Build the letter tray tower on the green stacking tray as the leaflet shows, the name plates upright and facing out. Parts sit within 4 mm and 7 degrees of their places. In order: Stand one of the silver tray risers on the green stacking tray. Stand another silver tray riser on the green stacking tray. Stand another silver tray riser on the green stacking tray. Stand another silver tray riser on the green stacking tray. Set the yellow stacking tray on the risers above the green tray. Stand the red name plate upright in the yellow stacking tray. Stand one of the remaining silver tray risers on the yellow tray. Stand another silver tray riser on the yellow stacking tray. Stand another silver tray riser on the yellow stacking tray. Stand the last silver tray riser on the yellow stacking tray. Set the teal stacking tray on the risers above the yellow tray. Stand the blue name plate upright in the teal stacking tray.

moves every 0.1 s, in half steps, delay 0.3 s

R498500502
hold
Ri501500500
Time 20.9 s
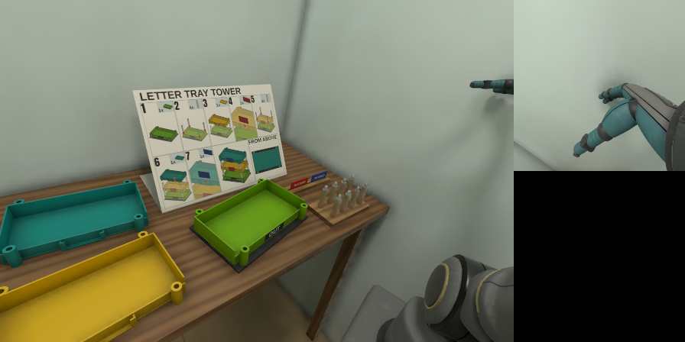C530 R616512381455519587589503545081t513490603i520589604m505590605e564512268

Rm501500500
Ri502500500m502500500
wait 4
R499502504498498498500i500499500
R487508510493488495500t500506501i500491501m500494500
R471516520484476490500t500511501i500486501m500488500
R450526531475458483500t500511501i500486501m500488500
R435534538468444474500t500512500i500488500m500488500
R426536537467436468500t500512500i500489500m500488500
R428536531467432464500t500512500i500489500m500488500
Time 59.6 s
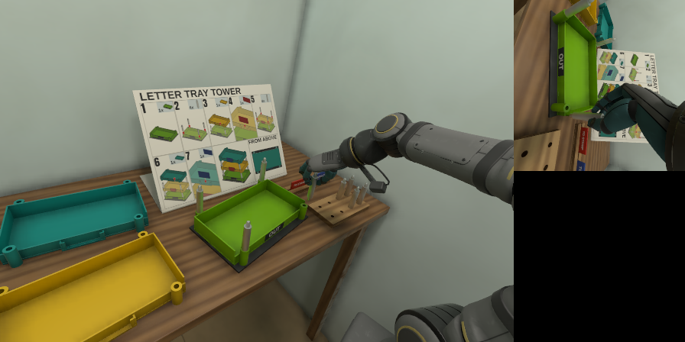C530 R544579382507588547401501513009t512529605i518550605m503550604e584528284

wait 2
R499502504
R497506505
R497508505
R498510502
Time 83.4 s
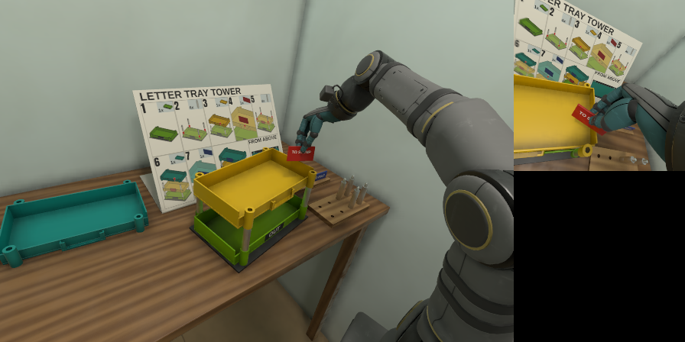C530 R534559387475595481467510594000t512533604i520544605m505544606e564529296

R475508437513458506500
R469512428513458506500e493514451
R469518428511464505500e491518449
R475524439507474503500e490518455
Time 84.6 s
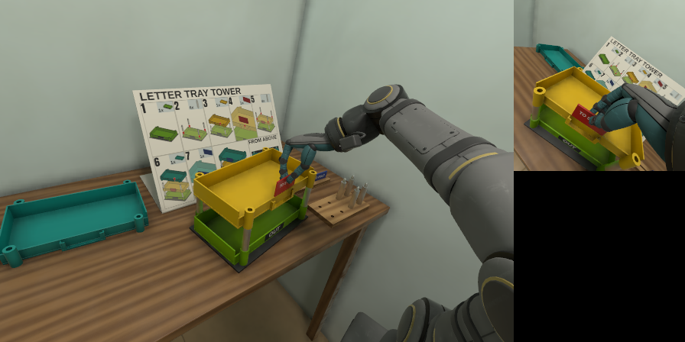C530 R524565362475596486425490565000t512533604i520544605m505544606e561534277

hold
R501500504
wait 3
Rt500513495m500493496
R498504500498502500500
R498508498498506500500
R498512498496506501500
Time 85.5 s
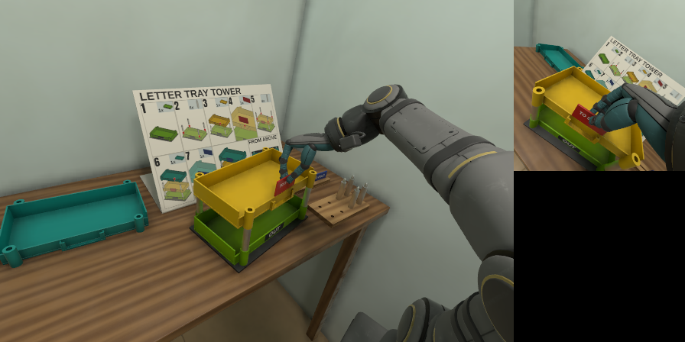C530 R524565363475596485425491565000t512533604i520544605m505544606e561533277

R500510500496504503500
R500508502
R499504504498500502500
R497504505
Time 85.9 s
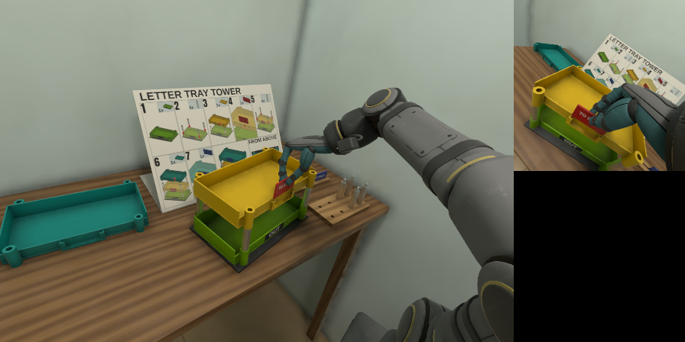C530 R523566362475596485427491568000t512533604i520544605m505544605e561534276

R499504504498500500500
R501504504
R503502504
R503504504
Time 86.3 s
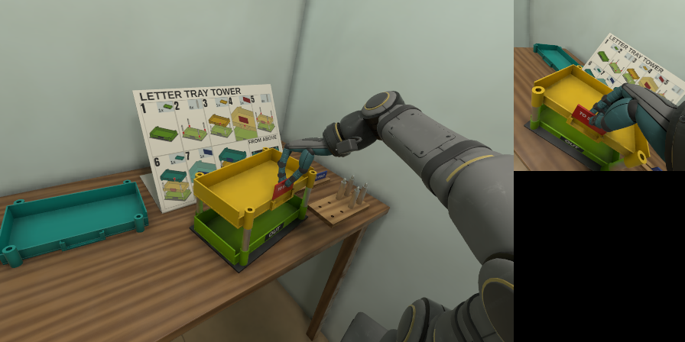C530 R523567362473595484427491568000t512533604i520544605m505544605e561534277

R502506502502500500500
R500508500504500497500
R498510498505500495500
R498512498
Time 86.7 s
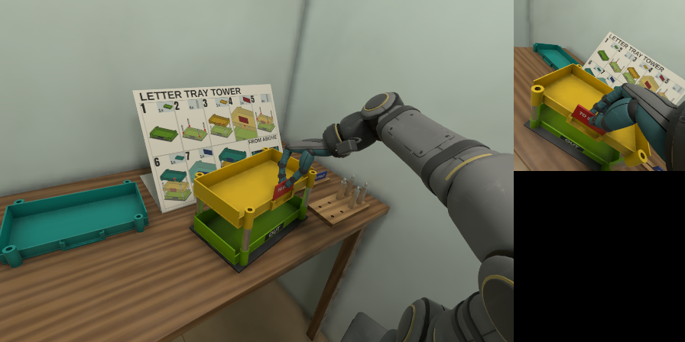C530 R524568363473595483427492568000t512533604i520544605m505544605e561533277

R498514500
R500514502
R500514502
hold
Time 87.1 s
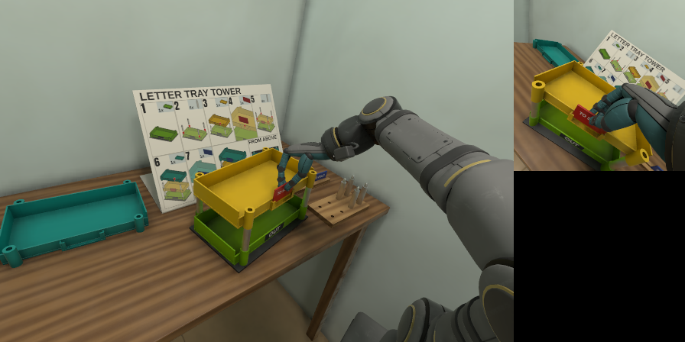C530 R523570362475596486427491568000t512533604i520544605m505544605e561534276

hold
hold
Rt501508497i499496498m500496498
Rt500501500i500499500m500499500
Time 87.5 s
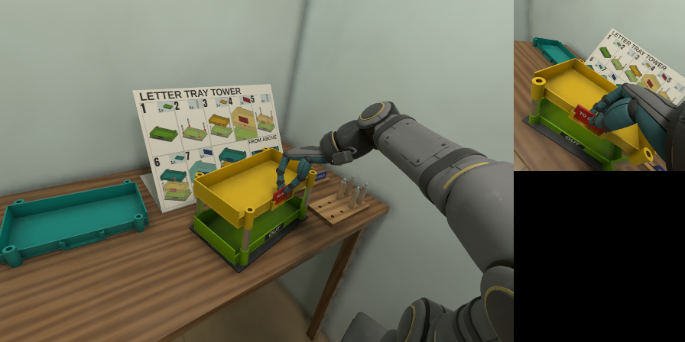C530 R523572362475596486427491568000t512533604i520544605m505544605e561534276

Rt500499500i500501500m500501500
Rt500499500i500502500m500502500
Rt500499500i500503500m500503500
Rt500498499i500503500m500504500
Rt500492500i500509500m500510501
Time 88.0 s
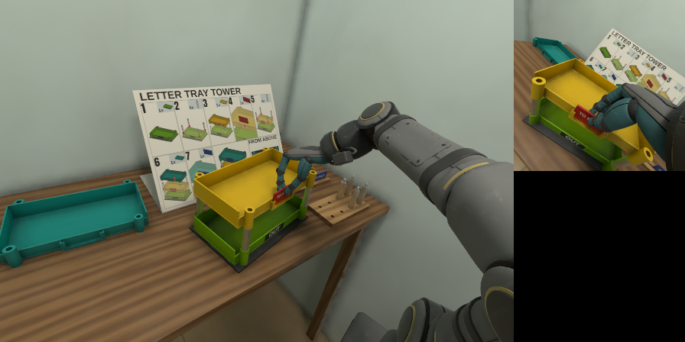C530 R523572362475596486427491568001t512531605i520545606m505544605e561534276

Rt501490500i500511500m500515501
Rt501492500m500510500
Rt501496500
Rm501500500
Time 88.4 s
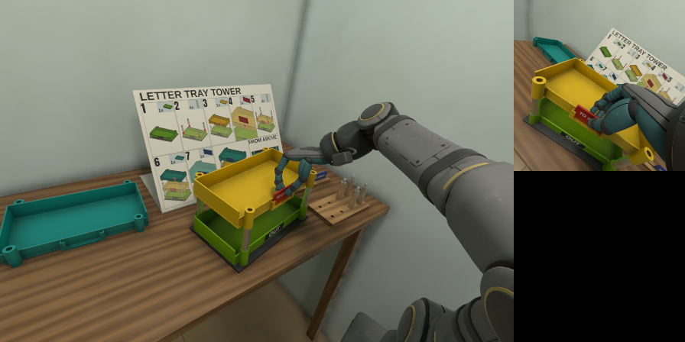C530 R523572362475596486427491568012t512527605i520550605m505551605e561534276

Rm500499500
hold
R498498502
R500490502
R500472502502500500500
R507460505506500499500e494502499
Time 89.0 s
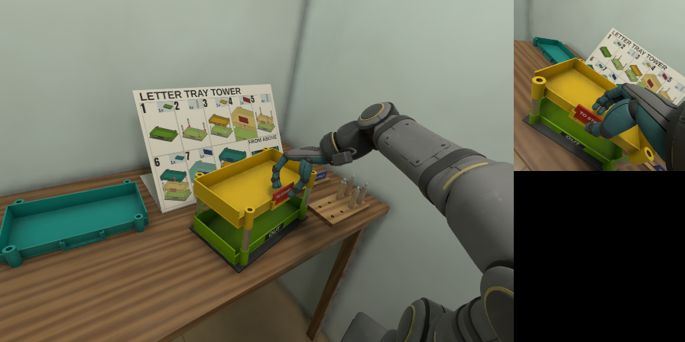C530 R523572362475596486427491568025t513521605i520558606m505558605e561534276

R516460510512498496500e493504497
R529474516520496495500e493504495
R542488522529496492500
R553498529535496491500
